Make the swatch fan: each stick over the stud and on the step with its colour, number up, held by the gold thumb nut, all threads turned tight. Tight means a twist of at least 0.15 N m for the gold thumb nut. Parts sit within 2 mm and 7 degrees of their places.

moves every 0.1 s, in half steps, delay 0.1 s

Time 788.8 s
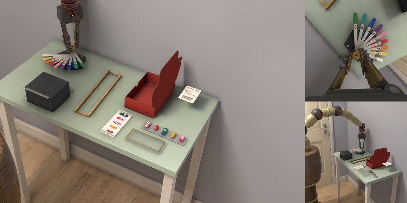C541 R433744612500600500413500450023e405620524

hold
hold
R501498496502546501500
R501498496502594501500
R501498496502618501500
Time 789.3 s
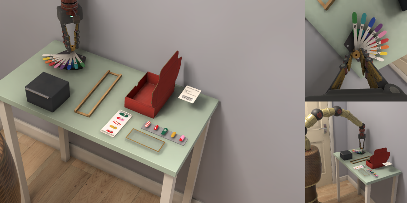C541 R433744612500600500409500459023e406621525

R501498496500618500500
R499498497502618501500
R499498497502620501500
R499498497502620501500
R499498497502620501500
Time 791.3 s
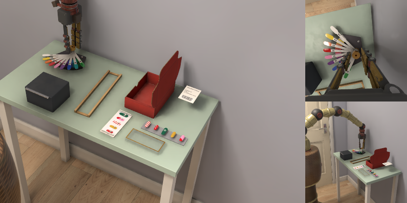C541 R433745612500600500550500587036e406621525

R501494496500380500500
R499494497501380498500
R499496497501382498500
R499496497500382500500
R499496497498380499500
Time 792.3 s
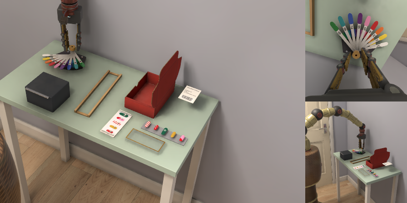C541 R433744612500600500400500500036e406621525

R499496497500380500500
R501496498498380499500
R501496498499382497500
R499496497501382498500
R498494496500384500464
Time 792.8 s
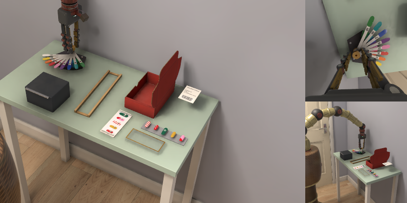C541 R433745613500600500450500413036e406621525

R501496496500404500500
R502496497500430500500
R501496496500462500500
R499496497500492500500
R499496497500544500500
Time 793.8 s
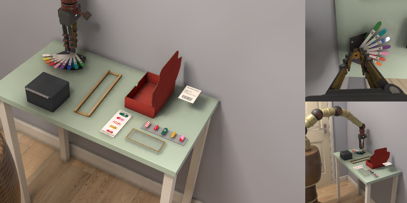C541 R433744612500600500452500412024e406621525

R499496497502620501500
R499496497502620501500
R499496497502620501500
R499496497502618501500
R501496498502618501500
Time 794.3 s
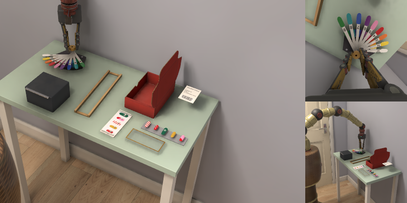C541 R433745612500600500400500498023e406621525

R501496498502620501500
R501496498502620501500
R501496498502620501500
R501496498502620501500
R501496498503620499500
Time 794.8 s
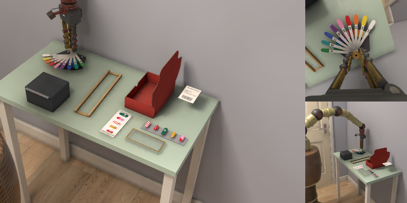C541 R433745612500600499448501585023e406621525

R501496498503620499500
R501496498503620499500
R502496497502618501500
R502496497503614499512
R502498497503596499500
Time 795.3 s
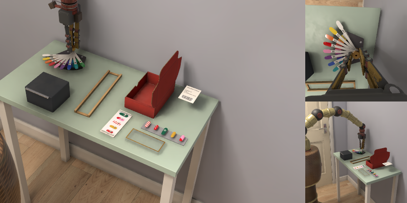C541 R433745612500600499548501588023e406622525

R502498497503572499500
R501496496500540500500
R498496496500514500500
hold
hold
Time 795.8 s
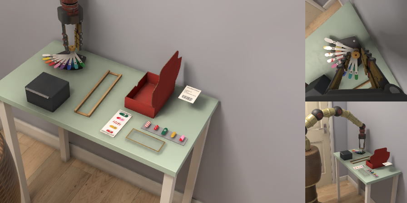C541 R433745612500600499586501551036e406621525

hold
hold
R501496496500454500500
R501496496500408500500
R499496497500382500500
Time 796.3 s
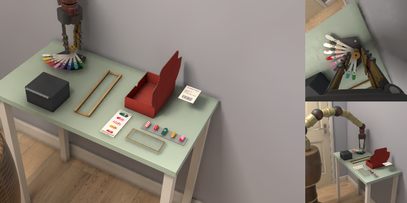C541 R433745612500600499574500567036e406621525

R499496497500380500500
R499496497500380500500
R502494497501382498500
R502494497501382498500
R501496496500380500500
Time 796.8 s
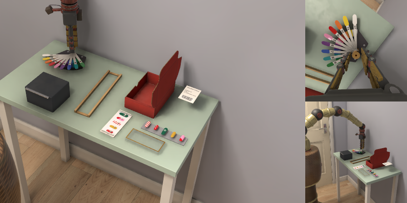C541 R433745612500600500479500598036e406621525

R499498497498380499500
R501496498500380500500
R499494497500382500500
R501494496500382500500
R499496497501380498500
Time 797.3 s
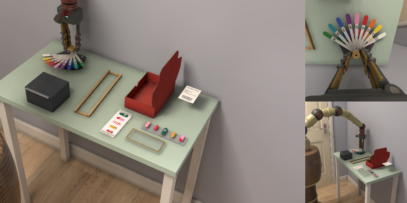C541 R433745612500600500405500531036e406621525

R499496497501380498500
R499496497498380499500
R499496497498382499500
R501496498500382500500
R501496496500380500500
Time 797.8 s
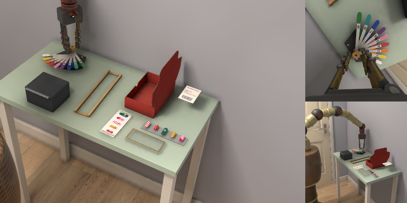C541 R433745612500600500426500433036e406621525

R501496496500380500500
R499496497500384500464
R499496497500404500500
R499496497501430498500
R501496496501462498500
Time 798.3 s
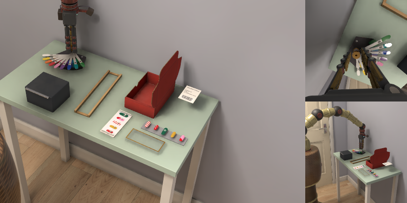C541 R433745612500600500511500401036e406621525

R501496496500492500500
R501496498502544501500
R501496498502590501500
R501496496502616501500
R501496496500620500500
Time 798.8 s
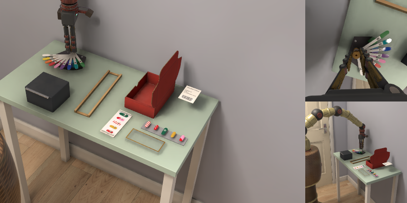C541 R433745612500600500482500402024e406621525

R501496496500620500500
R501496496502620501500
R501496496502620501500
R499496497502618501500
R499496497502618501500
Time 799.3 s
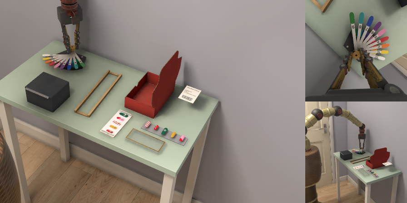C541 R433745612500600500405500467024e406621525

R499496497502620501500
R499496497502620501500
R499496497502620501500
R499496497502620501500
R499496497502620501500
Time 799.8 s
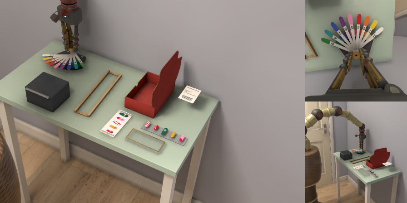C541 R433745612501600499424501565024e405621525

R499496497502618501500
R499496497502618501500
R501496498502620501500
R501496498503620499500
R501496498503620499500
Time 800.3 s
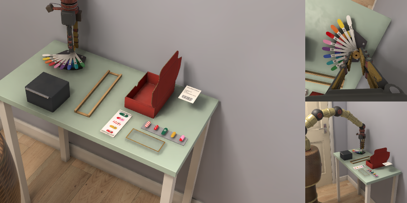C541 R433745612500600499519501598024e406622525

R501496498503616499512
R501496498503596499500
R501496498503570499500
R501496498503540499500
R499496497503508499500
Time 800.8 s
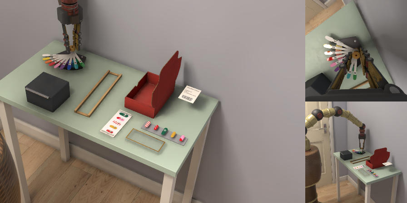C541 R433745612500600499585501553029e406622525

R499496494502456501500
R499496494500410500500
R501496496500386500500
R499498497501380498500
R501496498501380498500
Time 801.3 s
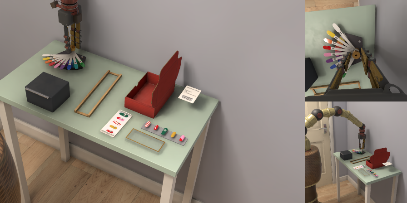C541 R433745612500600500541500591036e406621525

R499496497498380499500
R499494497498380499500
R499496497500380500500
R501496496500382500500
R502496497500382500500
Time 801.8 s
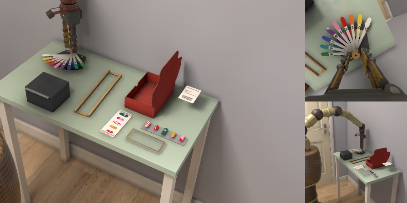C541 R433745612500600500441500581036e406621525

R501496496500380500500
R499496497500380500500
R499496497500380500500
R501496498501382498500
R501496498501382498500
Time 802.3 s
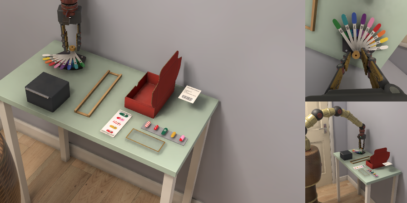C541 R433745612500600500401500489036e406621525

R501496496500380500500
R499496497500380500500
R499496497501380498500
R499496497501382498500
R501496496498384499464
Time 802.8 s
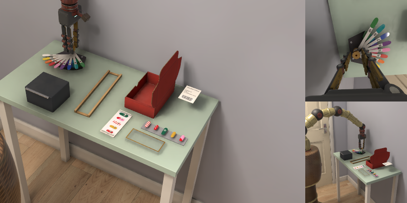C541 R433745612500600500460500409036e406621525

R501496496500404500500
R499496497500430500500
R499494497500462500500
hold
hold
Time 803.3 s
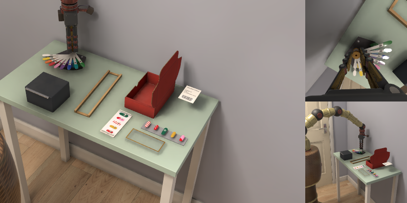C541 R433745612500600500522500402025e406621525

hold
hold
hold
R501496496502546501500
R501496496502592501500
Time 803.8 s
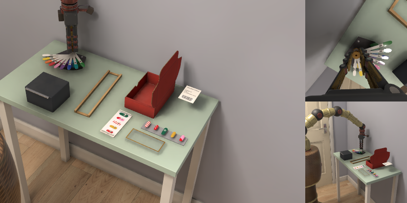C541 R433745612500600500520500402024e406621525

R501496496500618500500
R499496497500618500500
R499496497500618500500
R499496497502620501500
R499496497502620501500
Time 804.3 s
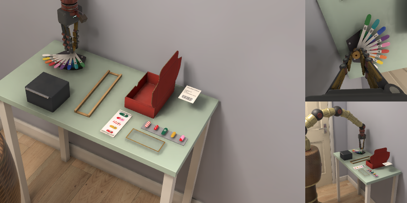C541 R433745612500600500427500431024e406621525

R499496497502620501500
R499496497500620500500
R499496497500620500500
R499496497502618501500
R499496497502618501500
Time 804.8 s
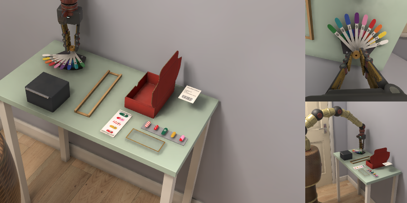C541 R433745612500600500404500529024e406621525

R499496497502620501500
R499496497502620501500
R499496497502620501500
R499496497502620501500
R499496497502620501500
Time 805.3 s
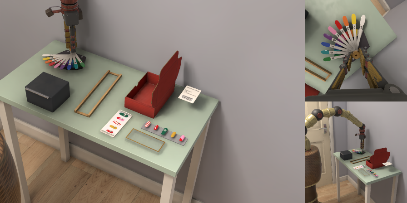C541 R433745612500600499477501597024e406621525

R499496497503620499500
R499496497503620499500
R501496498503614499512
R501496498502596501500
R501496498503570499500
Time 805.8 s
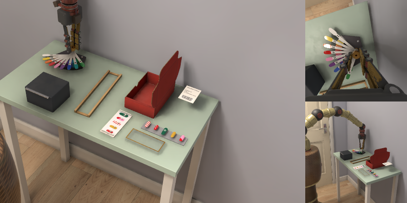C541 R433745612500600499571501570024e406622525

R501496498503540499500
R499496497500508500500
R501498496500456500500
R501496496500410500500
R501496496500384500500
